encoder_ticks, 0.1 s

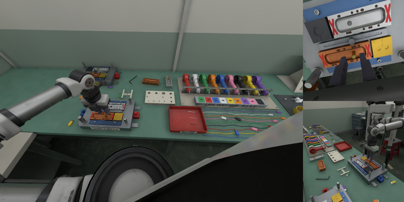R joints -76 104 93 125 80 79 -23, 627 90 95, 1 0 -100, -42 -91 0, 26. Torso joints 608. Base. Head -22 52. Camera 239 -28 592, 57 -23 -79, -38 -93 0
1187,3237,3103,3466,2954,2948,1791,26,608,0,0,2048,1797,2640

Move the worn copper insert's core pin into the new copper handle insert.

1189,3233,3114,3467,2961,2946,1784,26,608,0,0,2048,1796,2640
